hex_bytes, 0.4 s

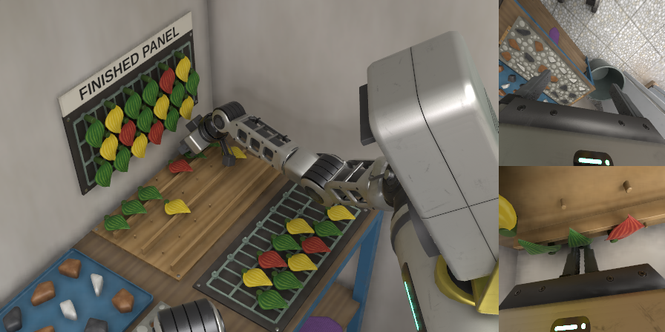R -166 1015 1196, -56 74 38, -56 0 -83, 9. L -62 743 345, 0 100 0, 4 0 -100, 110. Base. Camera 1042, 0 67 74, 100 1 0

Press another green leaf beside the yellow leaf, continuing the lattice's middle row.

7C2806670800800800F11800800800800800800000800800800
